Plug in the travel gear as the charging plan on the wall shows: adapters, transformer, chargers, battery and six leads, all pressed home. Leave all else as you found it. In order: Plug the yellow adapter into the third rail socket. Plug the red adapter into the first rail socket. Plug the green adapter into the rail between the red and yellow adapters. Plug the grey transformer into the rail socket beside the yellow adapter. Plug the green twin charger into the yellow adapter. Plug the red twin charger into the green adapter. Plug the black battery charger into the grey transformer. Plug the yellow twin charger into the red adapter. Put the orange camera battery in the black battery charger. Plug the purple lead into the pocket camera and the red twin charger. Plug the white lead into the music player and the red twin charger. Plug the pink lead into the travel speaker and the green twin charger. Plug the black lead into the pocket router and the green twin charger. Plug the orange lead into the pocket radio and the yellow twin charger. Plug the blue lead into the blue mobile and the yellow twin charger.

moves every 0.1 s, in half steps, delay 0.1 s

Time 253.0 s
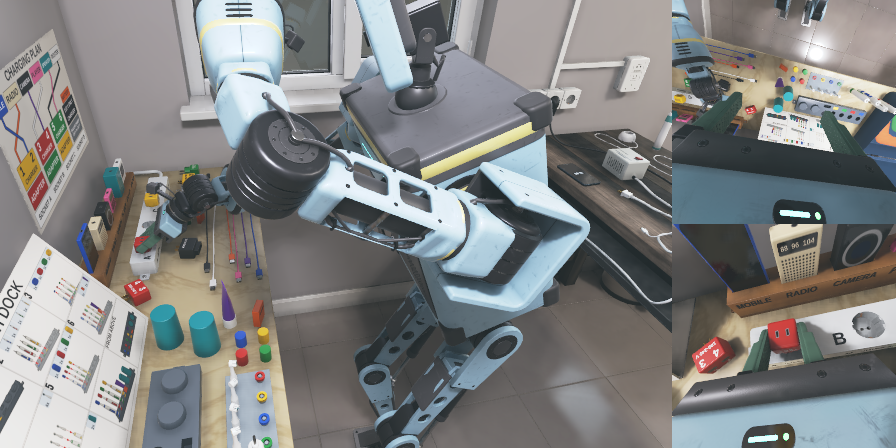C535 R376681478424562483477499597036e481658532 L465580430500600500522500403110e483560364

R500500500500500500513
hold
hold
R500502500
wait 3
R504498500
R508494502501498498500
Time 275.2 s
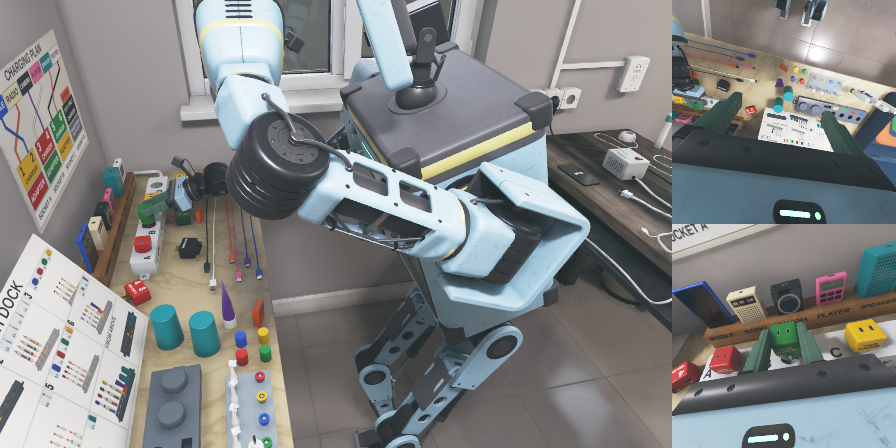C535 R371671506408532478476500597036e494657547 L464580430500600500522500403110e483561364

R503514499e504508491
R500510500e503506493
R500512500e503508493
R500512500501500498500e501506494
R502514501e503506495
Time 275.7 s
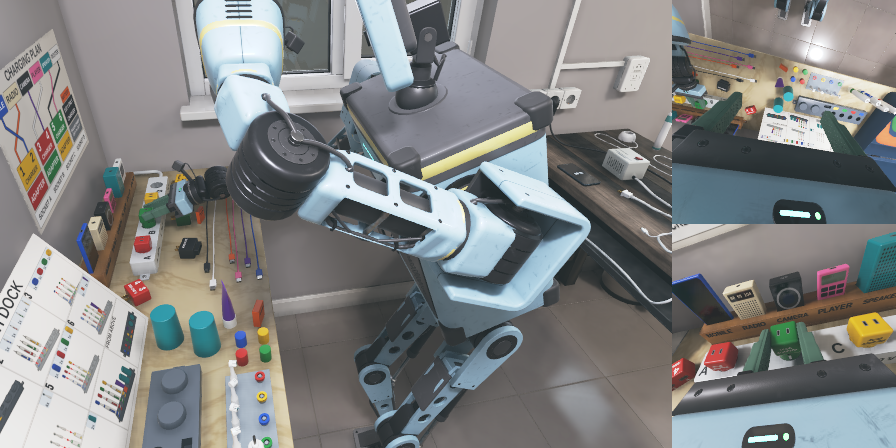C535 R371675505408532478476500597036e495659545 L464580430500600500523500403110e483561364

R502514501e503506495
R502518501e503506495
R502520501e503504495
R501524503e503504495
R501522503e502504496
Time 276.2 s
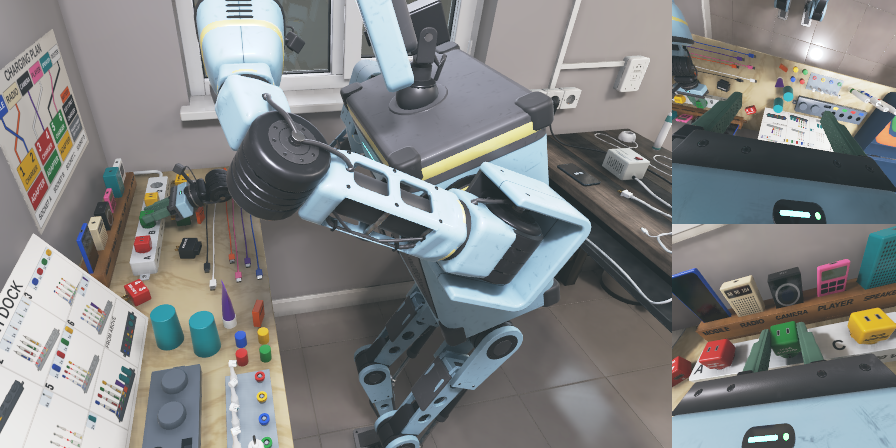C535 R371676505408531478477500597036e495660543 L465580430500600500522500403110e483561364

R501524503e502504496
R501528503e503506495
R501532503
R501536503
R501540503
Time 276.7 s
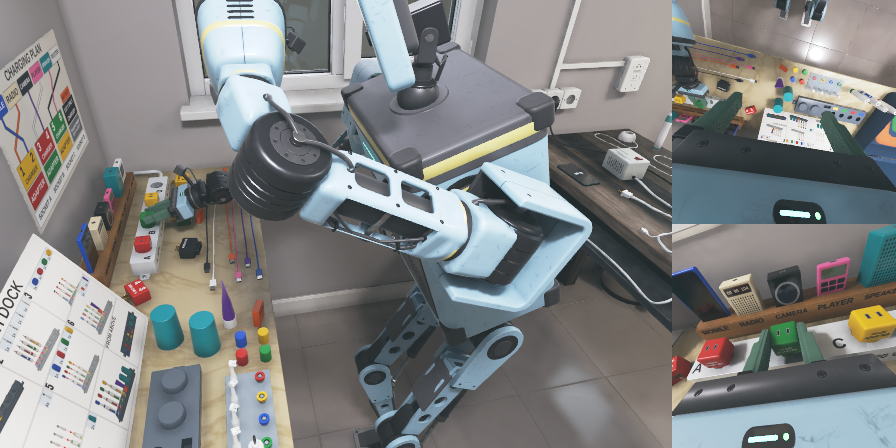C535 R371677505407530478477500597036e496662541 L465580430500600500522501403110e483561364

R501544503
R501548503
R501544503e504506491
R501548503e503508488
Re503508490
